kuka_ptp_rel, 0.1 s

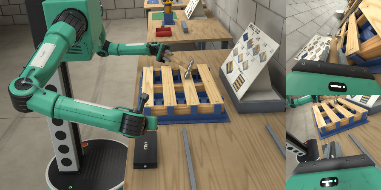R joints -36 68 24 91 -44 78 -99, 404 -517 134, 23 86 -46, 97 -25 0, 14. L joints -3 36 -10 105 123 -48 28, 521 195 132, 42 -91 2, -36 -19 -91, 32. Torso joints 645. Base. Camera 448 -1526 749, -5 89 -45, 100 3 -6

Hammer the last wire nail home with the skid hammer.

R: PTP_REL {A1 0.02, A2 -0.02, A3 -0.05, A4 -0.03, A5 -0.01, A6 0.00, A7 -0.05}
L: PTP_REL {A1 0.55, A2 0.59, A3 -0.78, A4 -0.46, A5 0.69, A6 0.71, A7 3.67}
L: GRIP(0.0)
